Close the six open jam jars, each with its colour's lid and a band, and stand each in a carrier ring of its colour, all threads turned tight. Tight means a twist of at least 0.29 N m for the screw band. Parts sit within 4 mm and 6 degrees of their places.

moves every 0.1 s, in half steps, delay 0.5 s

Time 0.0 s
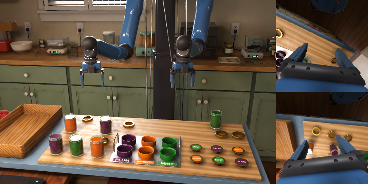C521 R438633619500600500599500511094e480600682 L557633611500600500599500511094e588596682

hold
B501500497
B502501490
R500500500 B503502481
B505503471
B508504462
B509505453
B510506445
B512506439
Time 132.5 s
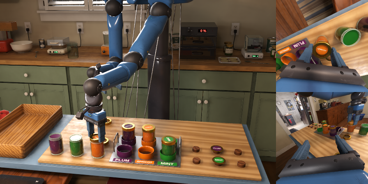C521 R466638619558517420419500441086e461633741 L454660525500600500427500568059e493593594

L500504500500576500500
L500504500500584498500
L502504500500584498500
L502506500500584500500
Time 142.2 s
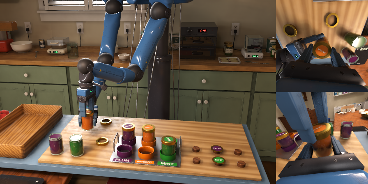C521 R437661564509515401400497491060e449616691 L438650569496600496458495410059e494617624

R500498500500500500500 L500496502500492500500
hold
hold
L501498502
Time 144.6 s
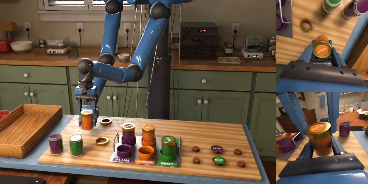C521 R437661564505515401400496494058e450617692 L437650568496600496401497512059e494616624

R500496525
R497492551 L500494500498498501500
R495482575 L510476492494488507500
R493470585 L525456482489478512500
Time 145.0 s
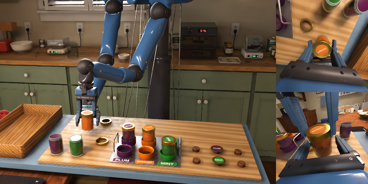C521 R437661564507514401400496493086e449617691 L437651569496600497401497514059e494617624

R489450576500498498500 L545454468488472514500
R487432561501496496500 L561466454493468513500
R486432546503496497500 L569476447496466509500
R487440534503496497500 L571482446496466507500
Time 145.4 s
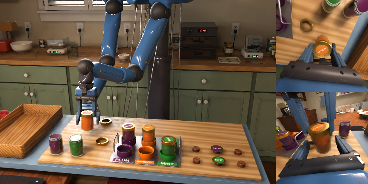C521 R437661569507515401400496492086e451621699 L437651568496600496401496513059e494617624

R490450524501496496500 L573484446497466505500
R491460518 L573482448499466506500
R497476514 L573482448497466505500
L573482448497466505500
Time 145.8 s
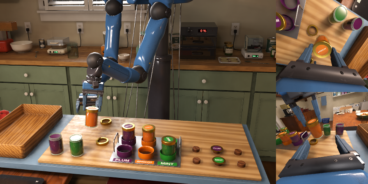C521 R434650586508515402400498491086e454629718 L446642561488598487401487493059e500619623

R500498500500500500500 L575482449499466504500
L575482449499466504500
L572484450499466504500
L572484450499466504500
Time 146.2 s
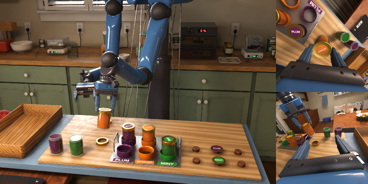C521 R431640592511517402401500489086e454631724 L463639549487598482407482468059e507620620

L574486451501466502500
L574490451504466501500
L569510456511464499500
L563534462517466498500
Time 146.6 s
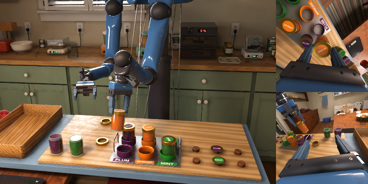C521 R431639592511517402401500489086e454631724 L479636538489597478419478445059e512619615

L545552476521470499500
L525558490521472497500
L510550501519476497500
L503536505516484496500
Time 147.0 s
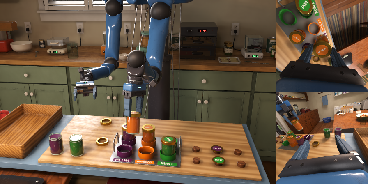C521 R431639592511517402401500489086e454631724 L496633527493597477437478425059e518615608

L501518504509492498500
hold
hold
L500496502500500500500
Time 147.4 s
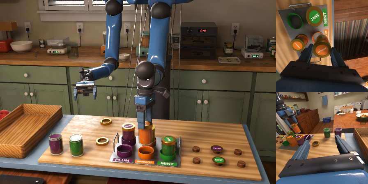C521 R431639592511517402401500489086e454631724 L506644521499600492457492410059e520610601

hold
hold
hold
hold
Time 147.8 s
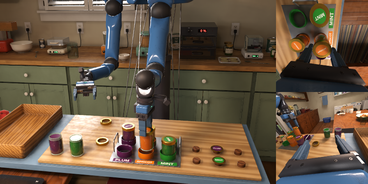C521 R431639592511517402401500489086e454631724 L506650521500600500464500407059e520608599

L499510506
L498526510
L498532510
L499532504
L500528502
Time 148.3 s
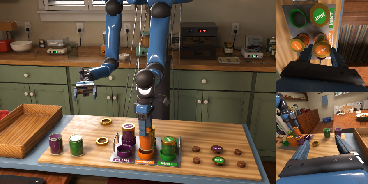C521 R431639592511517402401500489086e454631724 L506650522500600500464500407059e520608599

L500520500
L500510500
hold
hold
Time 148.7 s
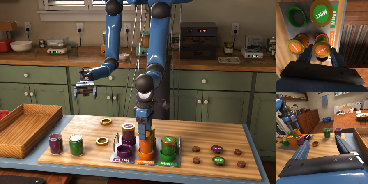C521 R431639592511517402401500489086e454631724 L506656523500600500464500407059e520610601

hold
L500502500500500500515
hold
hold
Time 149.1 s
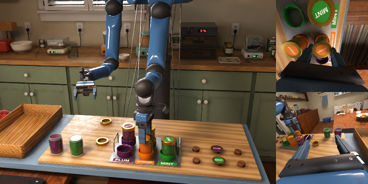C521 R431639592511517402401500489086e454631724 L506660523500600500464500407059e520610601

hold
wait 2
L506484500500492500500
L517456496498478501500
L544448490493464504500
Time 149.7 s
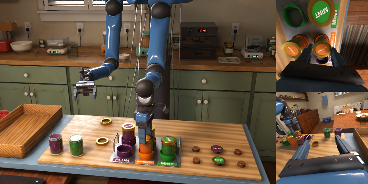C521 R431639592511517402401500489086e454631724 L506660523500600499464499407069e520610601

L577464482492454506500
L599484477492450508500
L606498473492450508500
L605506475494450509500
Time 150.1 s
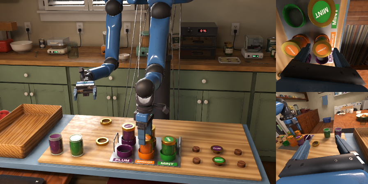C521 R431639592511517402401500489086e454631724 L506659523500600499467500406074e520610601

L605506475494450509500
L603508475493450511500
L603506475493450511500
L605506475493450511500
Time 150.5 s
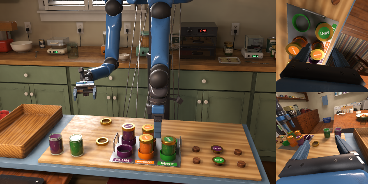C521 R431639592511517402401500489086e454631724 L521651519497600493499493400074e528611601

L605508475495450513500
L603514476494450515500
L597524477494452515500
L581538481497456514500
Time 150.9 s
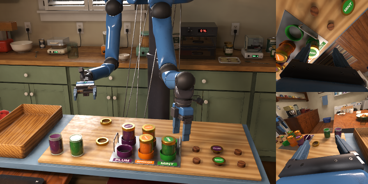C521 R431639592511517402401500489086e454631724 L545653514493599486537490408074e539610600

L557552486497462512500
L531556491498470510500
L511546497496476507500
L500530498497486503500
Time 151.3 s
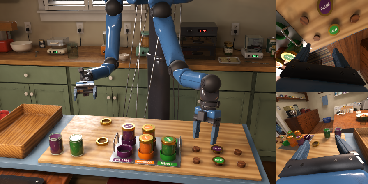C521 R431639592511517402401500489086e454631724 L568655508490597479570492430074e550605597

L498512500500494502500
hold
hold
hold
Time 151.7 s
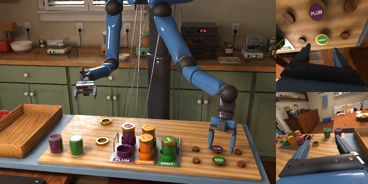C521 R431639592511517402401500489086e454631724 L581666505487596474588499453074e559598594

hold
hold
hold
L498500500
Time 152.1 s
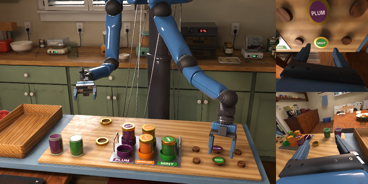C521 R431639592511517402401500489086e454631724 L582670505487595472592501460074e559598594

hold
L500500500
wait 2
L499514506
L498530510499502498500
L498534508
L500526502500500500500
L500514500
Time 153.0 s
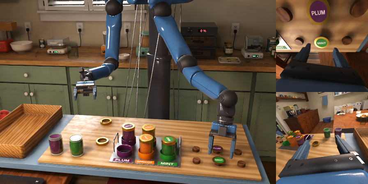C521 R431639592511517402401500489086e454631724 L581670505487595472592500460074e559598594

hold
hold
hold
L500498502500500500460
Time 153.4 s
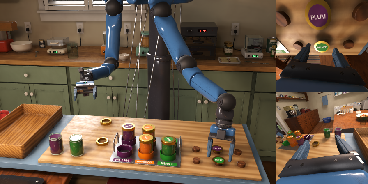C521 R431639592511517402401500489086e454631724 L581675506488595472591499459074e558599594

L500498502500500500460
L500500500500500500460
hold
L500498500500500500460
L500498500500500500460
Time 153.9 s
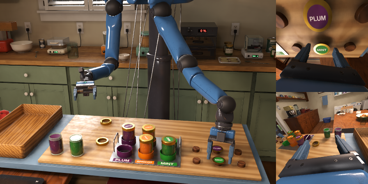C521 R431639592511517402401500489086e454631724 L581677506488595472591500459074e559597593

L500500500500500500490
L500500500500500500490
L500486502500500500490
L500462502
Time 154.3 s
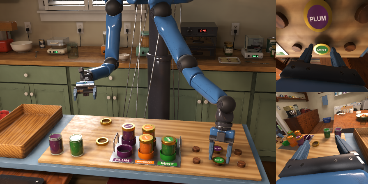C521 R431639592511517402401500489086e454631724 L581677506488595472591500459053e559598593

L500440500
L500426500
L500426502
L500436502
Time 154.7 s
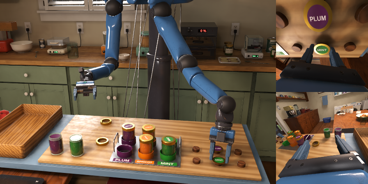C521 R431639592511517402401500489086e454631724 L581677506488595472591500459052e559597593

L500450500
L500462498
L500476500
L500490500
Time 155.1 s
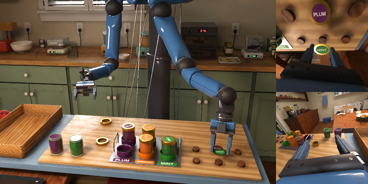C521 R431639592511517402401500489086e454631724 L581665506488595471591499459052e558601596

hold
hold
B502498500
B507491500
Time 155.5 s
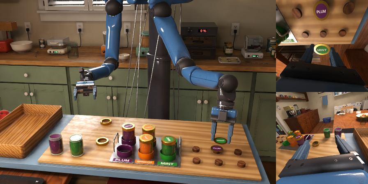C521 R431639592511517402401500489086e454631724 L581653506488595472591500459052e558602597

L498498501 B515482500
B522474500
B528467500
B531461500
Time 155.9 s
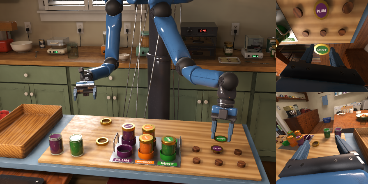C521 R431639592511517402401500489086e454631724 L581652506488595472591500459052e558601596

B533459500
B534459501
B532462501
B528466500
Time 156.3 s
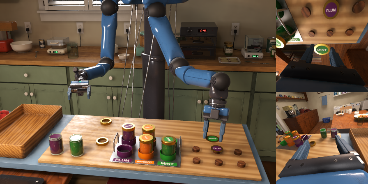C521 R421638594511517402401500489086e445631726 L570652508487595472591500459052e549602598

B523472500
B517479500
B510488500
hold
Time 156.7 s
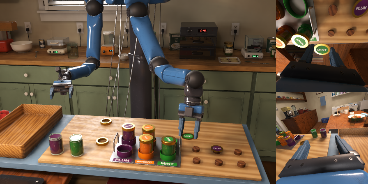C521 R397639598511517402401500489086e423631730 L547652513488595472591500459052e526602602

hold
hold
hold
hold
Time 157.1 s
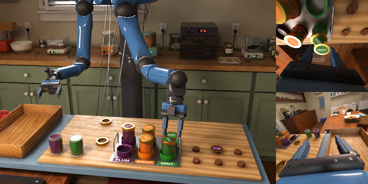C521 R382639601511517402401500489086e406631732 L531652515488595472591499459052e510602605

hold
hold
hold
hold
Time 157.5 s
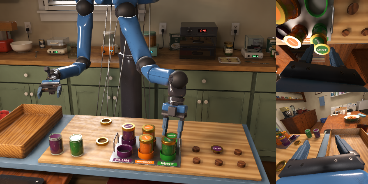C521 R383638600511517402401500488086e405631733 L533652515487595472591500459052e509602605

hold
L472490505504486501500
L440480510506470500500
L416484514508460500500
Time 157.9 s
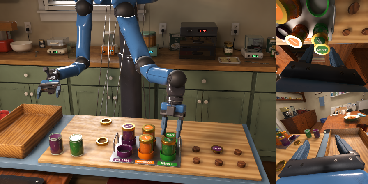C521 R382639601511517402401500489086e405631733 L532652515488595472591500459052e508602605

L401494516508456500500
L395500515508454500500
L395502515508452500500
L397502515506450501500
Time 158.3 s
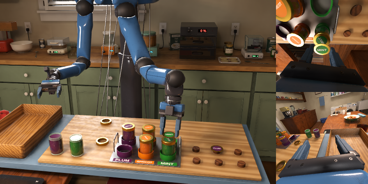C521 R383639601511517402401500489086e405631733 L528651516489596472594501467052e507603606

L397502515504450501500
L395502517502452499500
L395500517503452497500
L395500515500452498500
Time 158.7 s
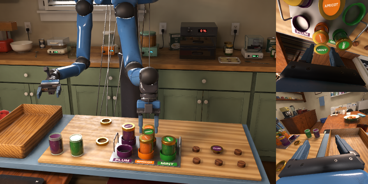C521 R382639601511517402401500489086e405631733 L506649519499597476600501501052e494609609

L395500515500452498500
L395500515499452498500
L397500515497452497500
L397502517497452495500
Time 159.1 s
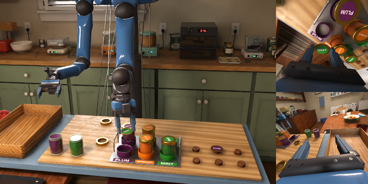C521 R382639601511517402401500489086e405631733 L483650522508598480593500538052e482612611

L399500516495452495500
L410500514495458497500
L423504511495464497500
L444508509495474497500
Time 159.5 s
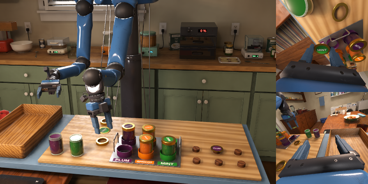C521 R382639601511517402401500489086e405631733 L460650525518597484573498569052e469610610

L464510505496482499500
L483508504498490501500
L496504501
L500502500500500500500
